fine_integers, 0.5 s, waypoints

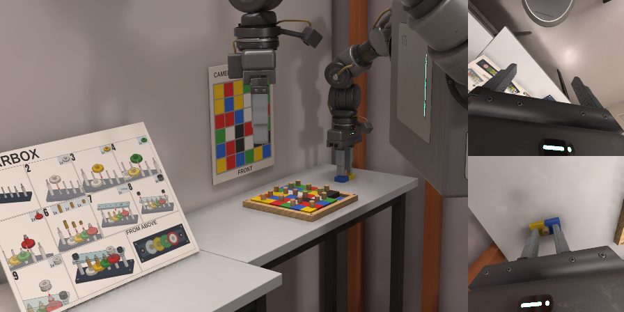R 120 -802 30, 0 0 -100, 65 76 0, 28. L 382 63 330, 0 0 -100, 0 100 0, 110. Base. Camera 415 1119 539, 1 -97 -23, -100 0 -3
12031,-80195,2996,10920,29435,46,2767,38242,6344,32986,16,-31414,-2,11000,0,0,0

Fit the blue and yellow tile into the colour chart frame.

11953,-80197,3511,10919,29419,34,0,38229,6385,32988,17,-31416,4,11000,3,-8,2
